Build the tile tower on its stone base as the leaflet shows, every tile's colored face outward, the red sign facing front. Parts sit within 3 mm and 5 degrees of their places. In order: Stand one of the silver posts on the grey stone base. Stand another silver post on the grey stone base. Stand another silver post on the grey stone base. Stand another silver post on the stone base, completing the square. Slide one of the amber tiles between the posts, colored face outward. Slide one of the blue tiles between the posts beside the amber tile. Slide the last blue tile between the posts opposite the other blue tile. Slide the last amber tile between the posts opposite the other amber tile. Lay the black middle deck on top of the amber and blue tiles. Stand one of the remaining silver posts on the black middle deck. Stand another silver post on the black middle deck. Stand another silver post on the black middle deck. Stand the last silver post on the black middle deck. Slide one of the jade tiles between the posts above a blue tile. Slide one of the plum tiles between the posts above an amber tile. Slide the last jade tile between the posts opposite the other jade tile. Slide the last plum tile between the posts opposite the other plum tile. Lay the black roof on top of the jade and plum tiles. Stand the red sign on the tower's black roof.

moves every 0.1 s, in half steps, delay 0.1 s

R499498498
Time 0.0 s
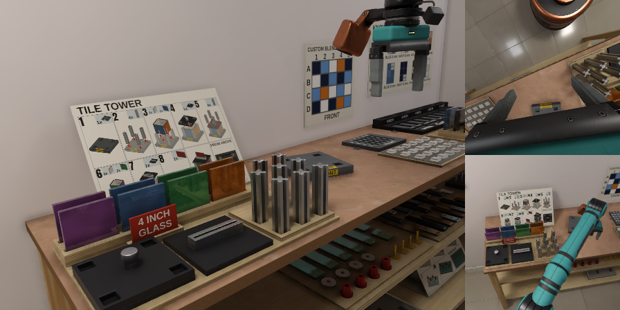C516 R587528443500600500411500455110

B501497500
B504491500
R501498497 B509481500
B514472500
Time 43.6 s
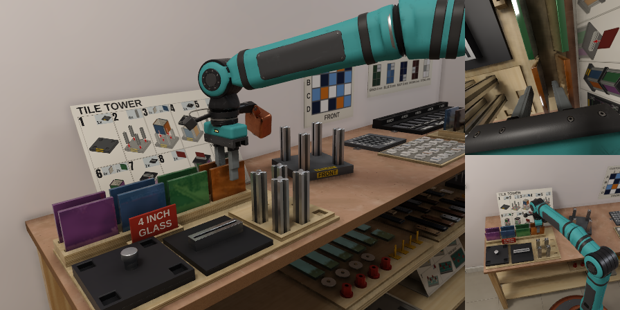C516 R497576461500600500438500579038

hold
R503498501502500499462
hold
hold
hold
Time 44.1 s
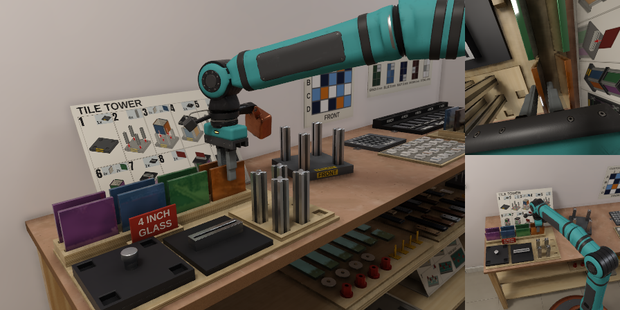C516 R497576461501600500438500579008

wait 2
R502490499
R502482499
R502462499
R504440499
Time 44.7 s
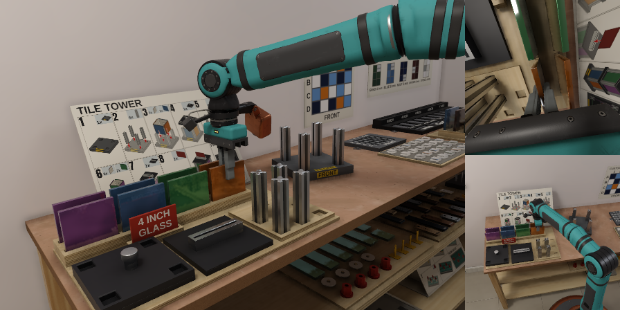C516 R496575461501600500438500579008

R511420505501496502500
R522414514501492502500
R540414531500484500500
R565416550500476500500
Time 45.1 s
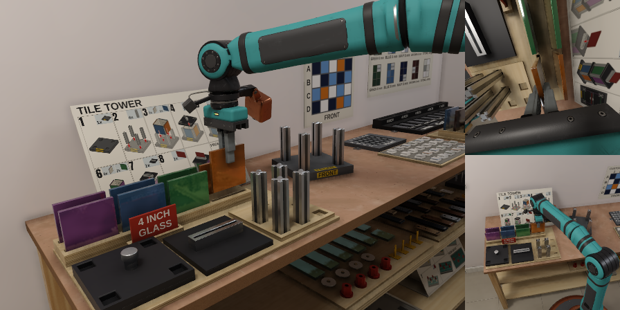C516 R498562462500600501436499577008

R586422570502464499500
R604428582502456499500
R611438589503448498500
R616446593503442498500
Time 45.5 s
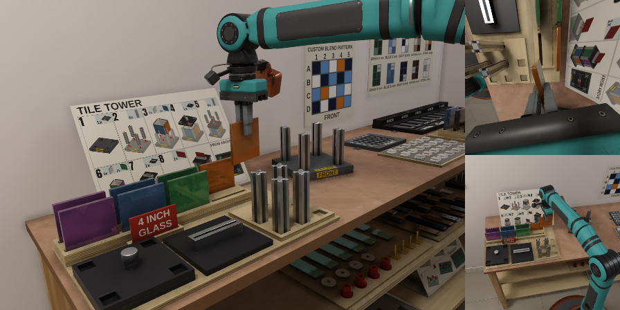C516 R511550473500600501423499564008

R618456597505436497500
R620462600505434497500
R620470603506432498500
R618478604504434499500
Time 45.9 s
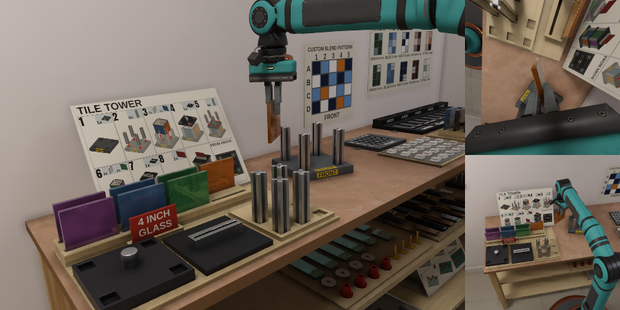C516 R530542489501600503405500531008

R616484605504436499500
R616486608504440499500
R613490607504446499500
R608492603504454499500
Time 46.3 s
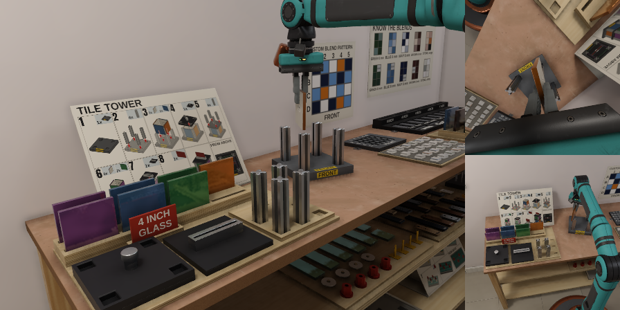C516 R553539510499600505401499488008

R599496593504464499500
R582502580503474501500
R562508560502484499500
R539512536
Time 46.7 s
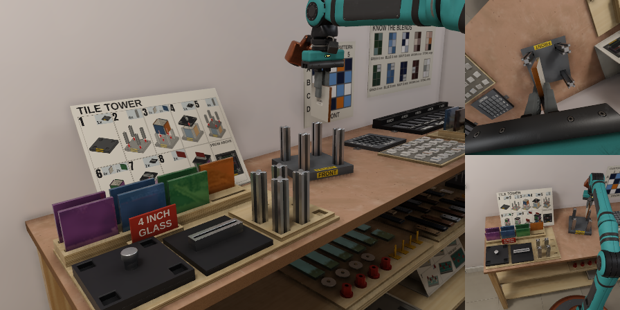C516 R569539526497600506405499468008

R521510517
R509506506
hold
hold
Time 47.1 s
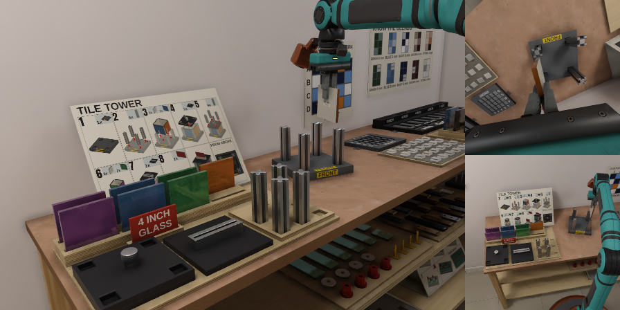C516 R573541530498600506406500466008

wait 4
R499496496
hold
hold
hold
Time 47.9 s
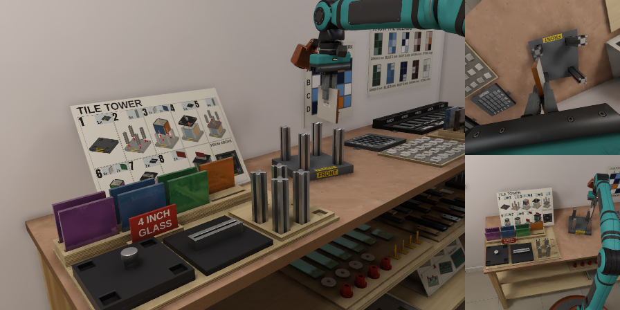C516 R573541530498600506406500466008

R501504497
R501512494501498502500
R502520492
R503520491
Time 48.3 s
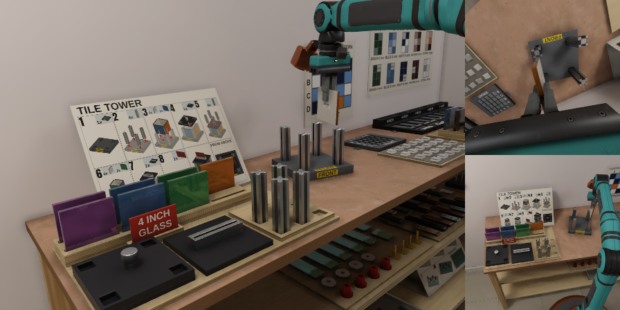C516 R573543530497600507406500465008

R503520491
R502520492
R501522497496500498500
R498524501493500497500
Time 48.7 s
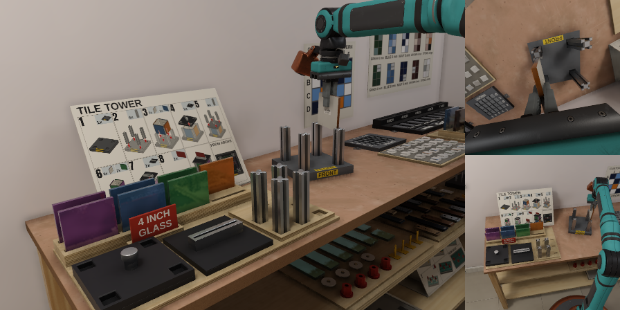C516 R573547529497600507406500465008

R497526507489500495500
R497528507491500497500
R499536506493500497500
R499546503
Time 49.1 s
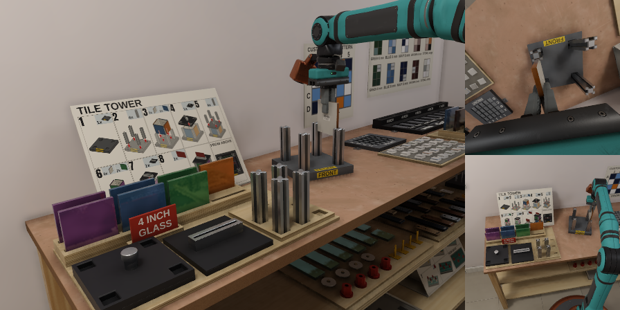C516 R573553530500600501406500465008

R500562500
R501572497
R501572497
R501560497
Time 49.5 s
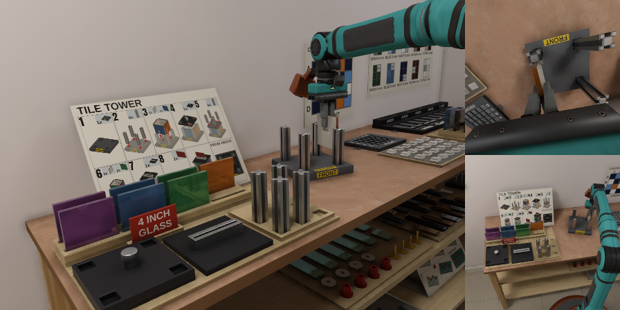C516 R573564530500600500406500465008

R501542497
R501526497
R501514497
hold
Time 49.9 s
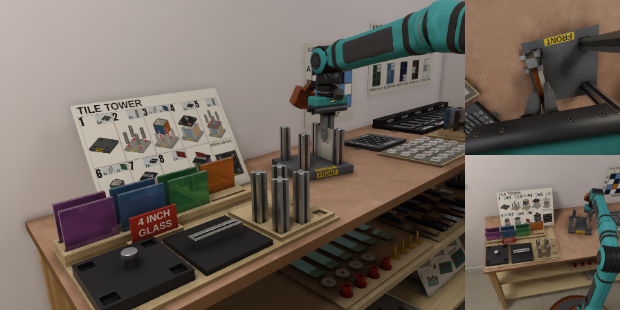C516 R573572530500600501406500465008

hold
R500500500500500500518
hold
hold
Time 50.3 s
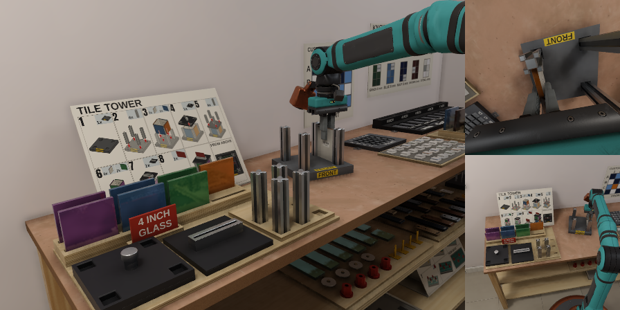C516 R573572530500600501406500465026

hold
R501496497
R501486497
R501472497
R501448497
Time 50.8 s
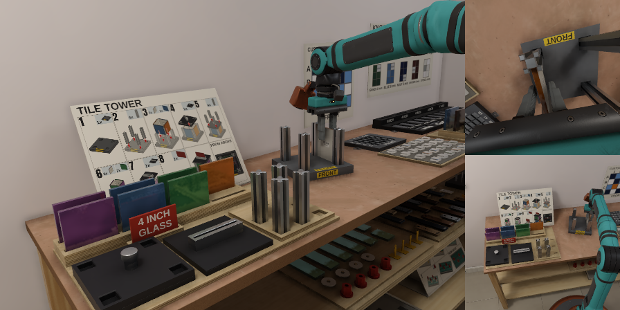C516 R573571530500600500406500465026

R499428496500502500500
R493414490500504500500
R482412481500506500500
R461422464500510500500
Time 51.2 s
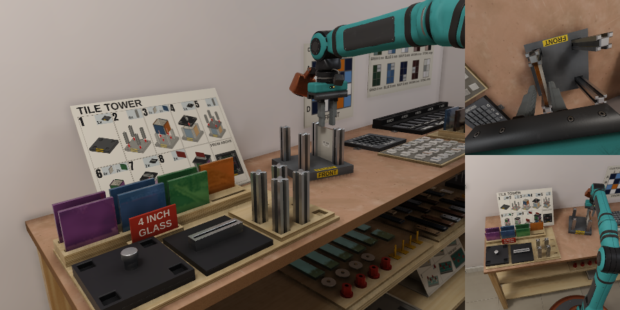C516 R572557529500600501406500467026

R442434445500514500500
R418452425498520501500
R401464410498526501500
R389480399498532501500
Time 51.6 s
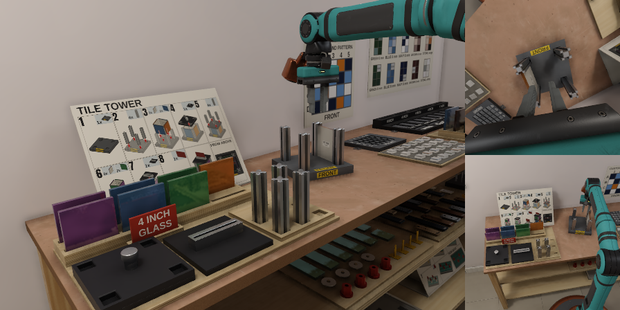C516 R559548518500600500403500477026

R384490395500536500500
R383502393500540500500
R381508395500544500500
R381512395498546501500
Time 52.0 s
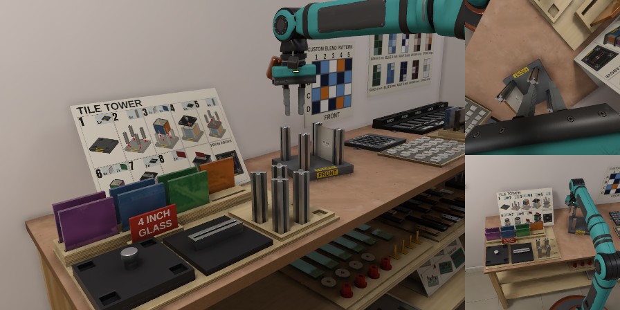C516 R541547502500600501400500497026

R381512395498548501500
R380516397498548501500
R380518397499548503500
R379520398499548503500
